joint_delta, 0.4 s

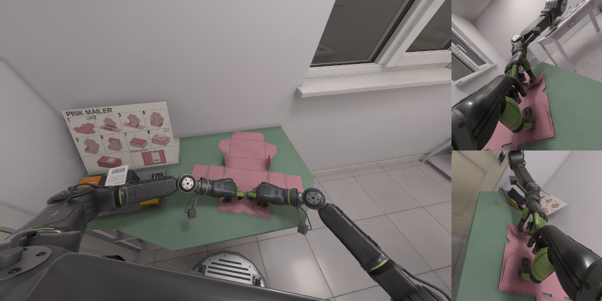R joints 11 39 -36 104 93 -49 -66, 362 -63 799, 7 45 -89, 16 88 45, 15, tips 17 26 106, 17 68 108, 7 44 74, -10 40 66, -22 39 60. L joints 37 44 -76 104 102 -22 -62, 359 8 800, 9 -45 -89, -15 87 -46, 15, tips 17 -26 107, 17 -68 108, 6 -43 75, -10 -40 66, -22 -39 59. Torso joints 437. Base. Head 9 49. Camera 97 12 1404, 65 10 -75, 15 -99 0

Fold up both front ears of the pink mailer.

R592565481570411419684501t501500500i500499500m499500500r500500500l500500500 L670555414580327416795499t500500499i500500500m500499500r500499500l500500500 B500500500 E499500
